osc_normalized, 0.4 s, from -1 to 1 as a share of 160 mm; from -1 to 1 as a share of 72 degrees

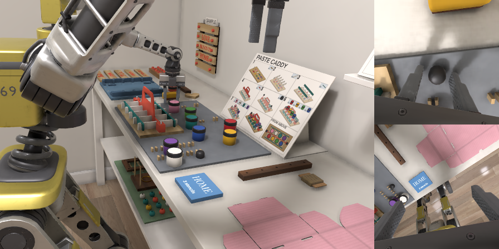R 420 -200 408, 0 0 -100, -19 -98 0, 110. L 410 606 27, -1 0 -100, 99 -15 -1, 43. Base. Camera 131 -798 487, 23 90 -37, 97 -23 6

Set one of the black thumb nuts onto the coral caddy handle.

[0.000, 0.000, 0.000, 0.000, 0.000, 0.000, -1.00, -0.001, -0.002, -0.007, 0.000, -0.003, 0.000, 0.94, 0.000, 0.000, 0.000]
